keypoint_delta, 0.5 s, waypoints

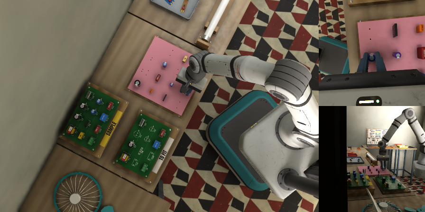R 103 1405 190, -19 92 -35, -89 -1 46, 16. Camera 1430, 0 100 9, 100 0 0

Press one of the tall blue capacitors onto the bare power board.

R455470473528501506553501474
